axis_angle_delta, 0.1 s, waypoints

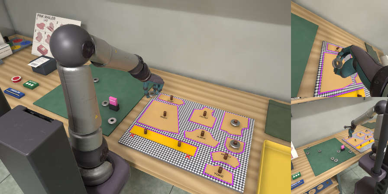R 489 -20 123, 0 1 -100, 92 -39 -1, 33, tips 15 22 124, 24 70 125, 6 70 125, -10 43 56, -22 41 51. Base. Camera -260 -371 746, 70 36 -61, 45 -89 -1

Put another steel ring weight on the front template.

position: 2.7 -8.6 0.1; rotation: -0.02 0.00 -1.00 6.9; gripper: 1.7; thumb: 0.2 2.1 -0.6; index: -0.2 -1.1 -0.3; middle: 0.0 -1.1 -0.4; ring: 0.0 -0.1 0.0; little: 0.0 0.0 0.0
base: 0.0 0.0 0.0
